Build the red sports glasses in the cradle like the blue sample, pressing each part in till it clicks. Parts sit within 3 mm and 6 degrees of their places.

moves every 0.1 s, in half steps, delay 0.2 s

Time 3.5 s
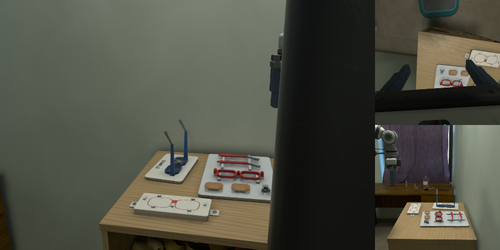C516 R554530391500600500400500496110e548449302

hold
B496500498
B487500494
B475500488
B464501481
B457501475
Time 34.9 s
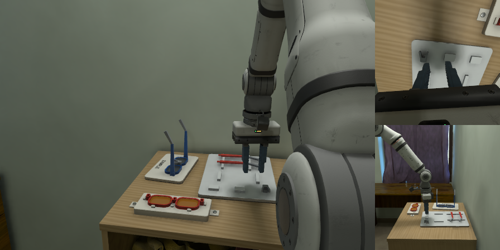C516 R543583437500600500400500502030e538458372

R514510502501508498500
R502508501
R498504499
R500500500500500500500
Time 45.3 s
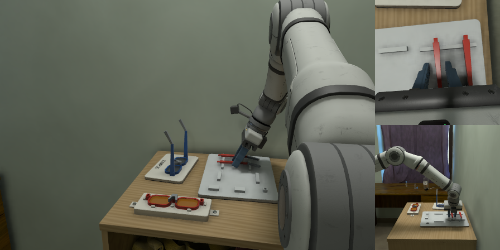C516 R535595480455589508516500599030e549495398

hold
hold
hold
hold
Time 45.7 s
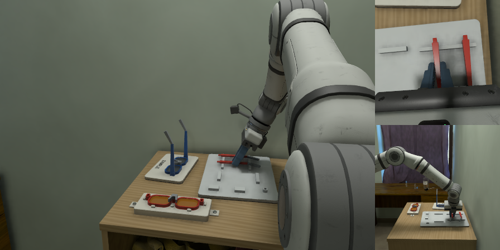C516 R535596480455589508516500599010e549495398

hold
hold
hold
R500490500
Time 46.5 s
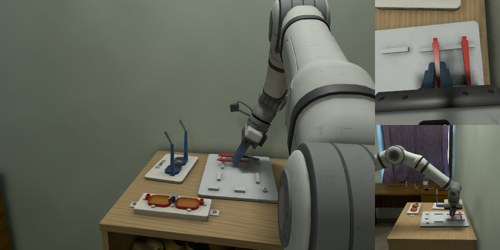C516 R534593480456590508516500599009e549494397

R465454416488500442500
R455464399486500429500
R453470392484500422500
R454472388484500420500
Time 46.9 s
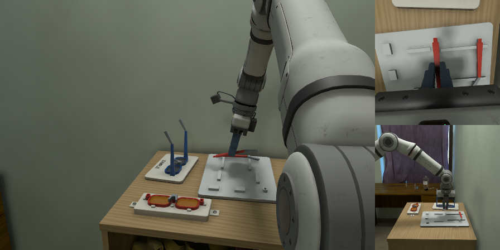C516 R529583467486599503517500599009e539478389

R454474388485502418500
R454476390485502418500
R451478391485502418500
R451480393484502422500
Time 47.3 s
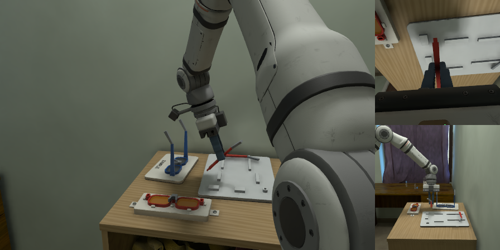C516 R520577444540591493518500598009e518467379

R452484398485502426500
R462496419489500440500
R473510446492500458500
R488518471496502480500
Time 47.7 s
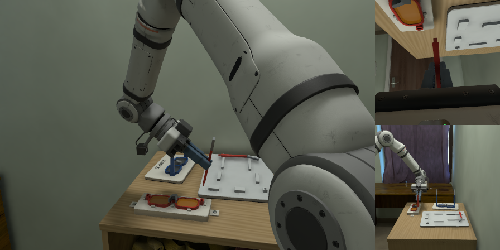C516 R510574422581557485518500598009e497472376

R497520489498502493500
hold
hold
hold
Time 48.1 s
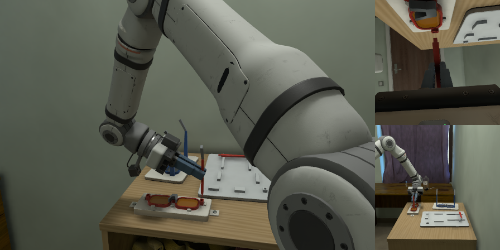C516 R508577417588545483519500598009e489480377

R500500500
hold
R499502502
R499504502501498498500
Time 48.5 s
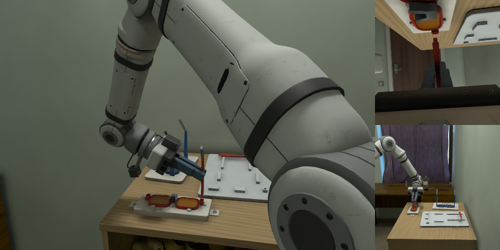C516 R508577417588545483519500598009e489480378

R500510500
R501516498
R500520500499500502500
R502522501
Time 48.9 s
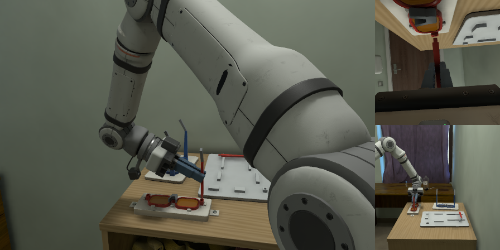C516 R507579417588544484518499598009e488481378

R504526499501500504500
R504520499503500505500
R504522499
R504524499501500504500
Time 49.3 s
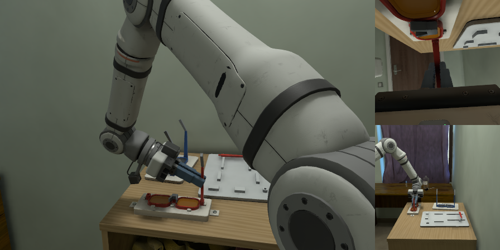C516 R508581417588545484518499598009e488483379

hold
R502522499
R502516501
R500508500499500504500
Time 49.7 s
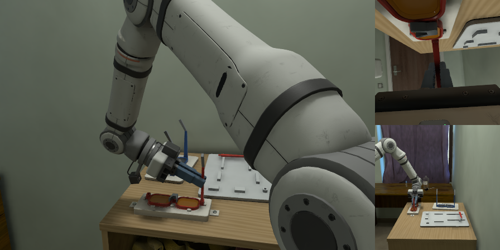C516 R508581417588545485518499598009e488483379

R500500500499500502500
R498494499500500500500
hold
R500494500
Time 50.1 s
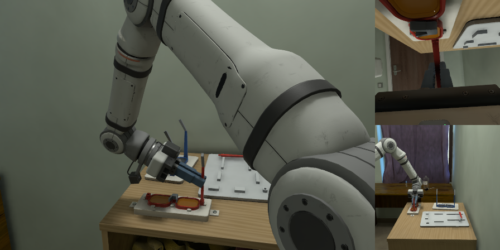C516 R508581417588545484518499598009e488483379

hold
hold
hold
R500504500
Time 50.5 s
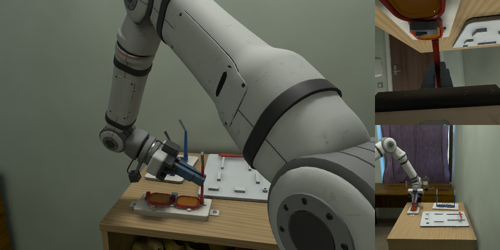C516 R508580418588545484518499598009e488482379

R500508500500500500518
R500508500
hold
hold
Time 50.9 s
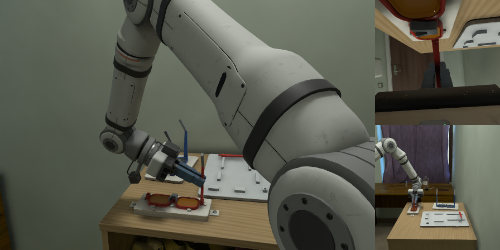C516 R508581418588545484518499598011e488483379

hold
hold
hold
hold
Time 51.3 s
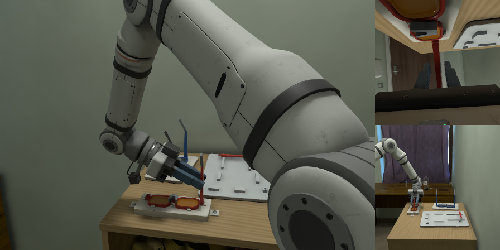C516 R508582418588545484518499598027e487483379

R494494500
R482488503
R465478506
R455470511499500502503
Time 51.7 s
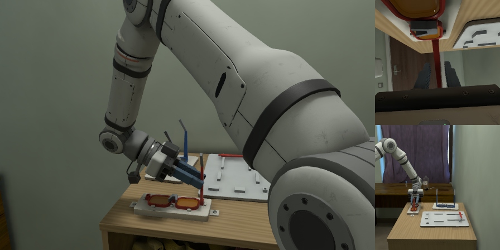C516 R507581418588545484518499598027e487483379

R467468528501500511500
R495472544504500522500
R532480568507500538500
R555488588509500553500
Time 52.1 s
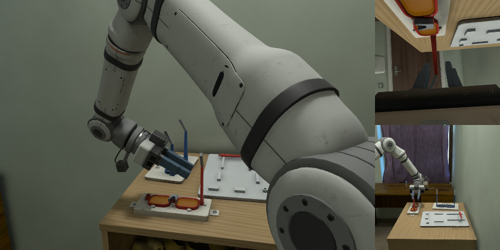C516 R499575422585550485518500598030e486482377

R567492597511500560500
R569496602512498562500
R567502602512498562500
R567506602512498564500
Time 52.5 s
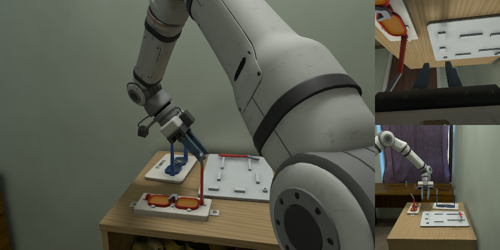C516 R510573440561578489518500598030e501473379

R567510604512500564500
R567514604512500562500
R567522604512498562500
R565526601512498564500
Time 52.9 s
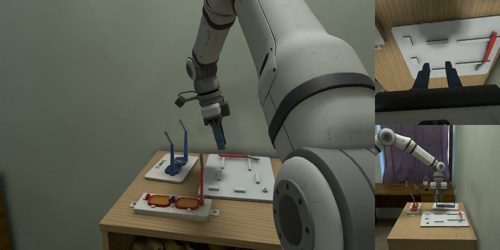C516 R524574461521598496517500598030e521471383

R564530601510500564500
R561532596511500562500
R550532578510498551500
R535528557507498538500
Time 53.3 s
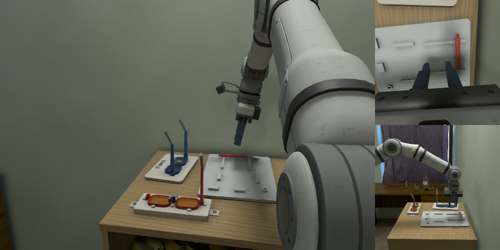C516 R538579483477597504517500599030e541485394

R514524529504500520500
R503520511502500509500
R498510501
hold
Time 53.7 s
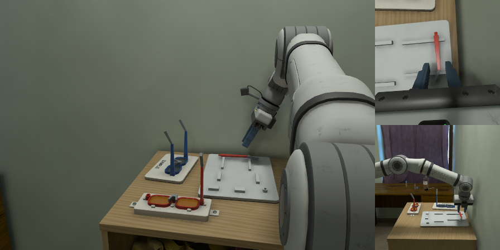C516 R544584493455589508516500599030e553506401

hold
hold
R498504499
R494510500500502500500
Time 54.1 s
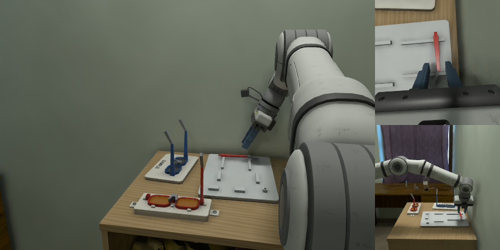C516 R544585493455589508516500599030e554508401

R485524502
R476534503
R472540502
R474538505
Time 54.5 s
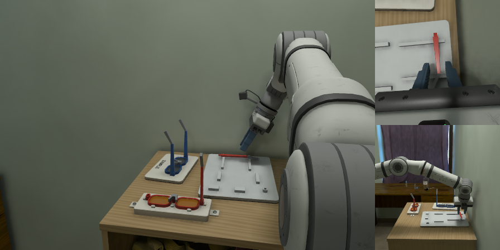C516 R542588494455589508516500599030e553509402

R482528503
R489516501
R496504501
hold
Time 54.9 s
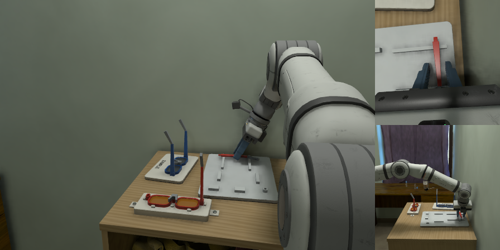C516 R537595494455589508516500599030e551513403

R500500500500500500470
hold
hold
hold
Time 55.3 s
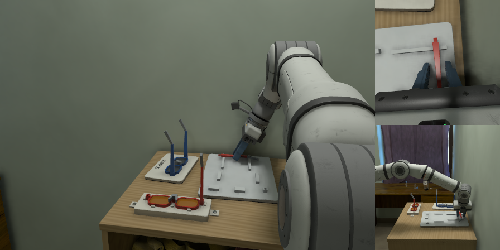C516 R537596494455589508516500599030e550513403

hold
hold
hold
hold
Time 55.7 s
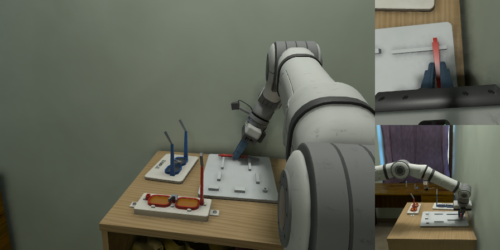C516 R537596494455589508516500599009e550513403

hold
hold
R500490500
R499478498499500498500
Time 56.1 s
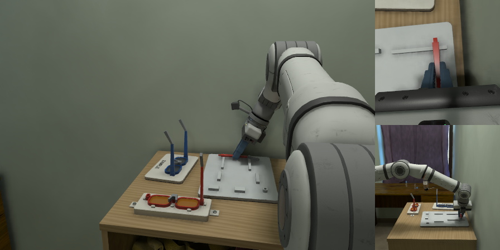C516 R537595494455589508516500599009e550513403

R491456489498500493500
R480440477498500485500
R458436454497500470500
R439444431492500456500
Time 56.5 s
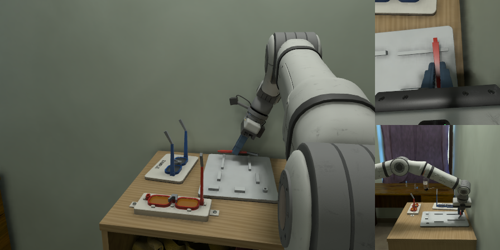C516 R536590493458590507517500599009e549509402

R425454417489500447500
R422460412488500444500
R420466411488500442500
R420468411490500443500
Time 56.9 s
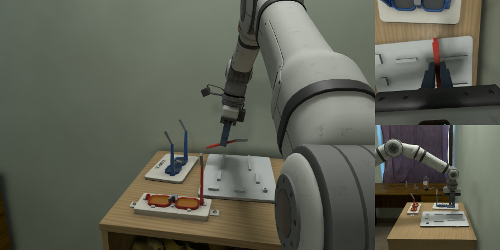C516 R523579478488599503517500599009e535486394

R418474411490502443500
R419480409488502442500
R421486409488502442500
R418490411488500442500
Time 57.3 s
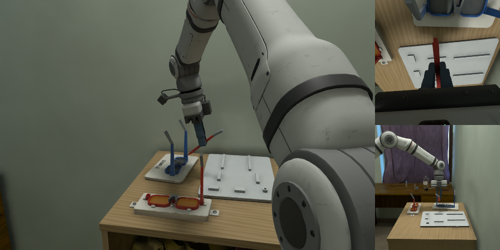C516 R507573460528596496517499598009e515474385

R418494411488500442500
R418498411488502442500
R420502413490502445500
R423508416490502449500
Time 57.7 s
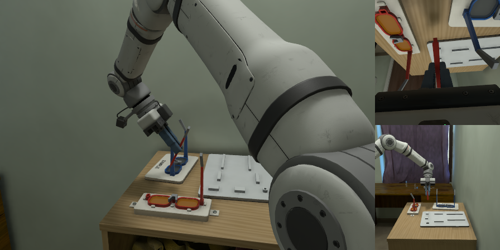C516 R490571441564576489517499599009e495478380

R439516433491502460500
R458524454494500471500
R480526477496500484500
R495522490
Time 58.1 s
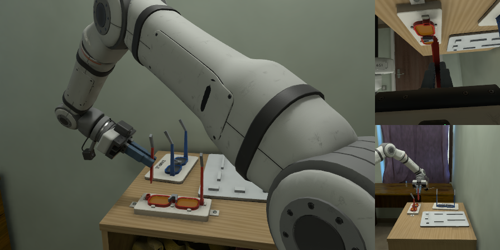C516 R476573426585550485518499598009e477491377

R501512498
hold
hold
hold
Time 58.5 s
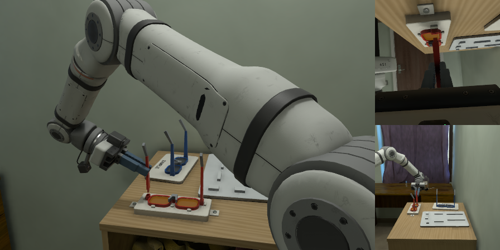C516 R474577424587546484518499598009e473497377

R500502500
R500504500
R501510498
R501516498
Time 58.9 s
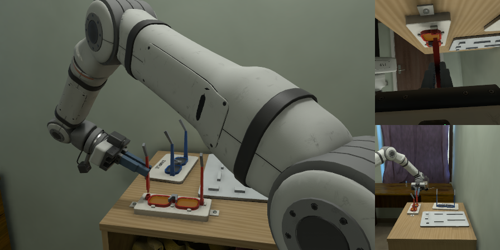C516 R474577424587546484518499598009e473497377

R501520498
R502520501502502501500
R504522501501502502500
R504518501501500504500
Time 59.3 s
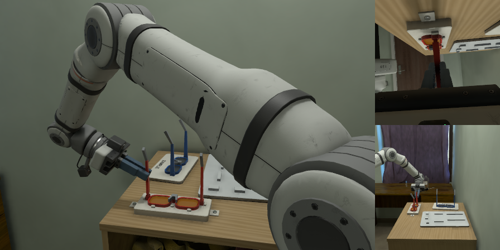C516 R474580423587546484518499598009e472499377

R504522501
R504522501501500504500
hold
hold
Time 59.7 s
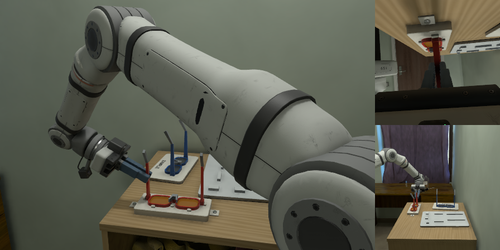C516 R474581423587546484519499598009e472500378

R504516501
R502508501499500502500
R502500501
R502494501500500500500
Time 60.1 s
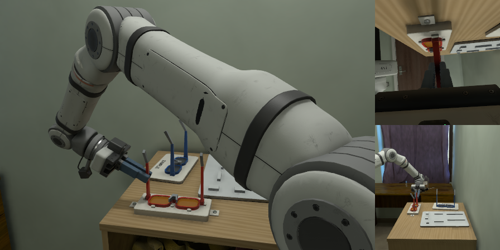C516 R474581423587546484519499598009e472500378

R500492500
hold
R500498500501498498500
hold
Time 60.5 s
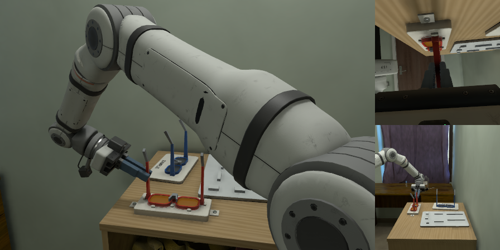C516 R474580424587546483519499598009e473499378

hold
R502504501
R502508501500500500518
hold
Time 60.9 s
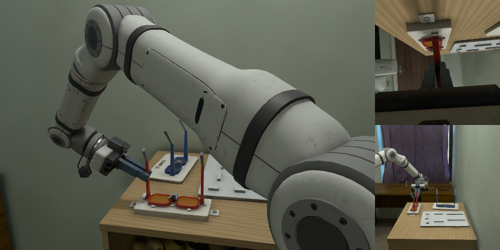C516 R474580424587546484519499598009e472499377

hold
hold
hold
hold
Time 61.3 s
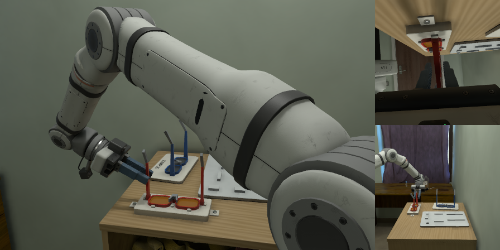C516 R474581424587546484519499598026e472500378

hold
hold
R489496501
R478488504
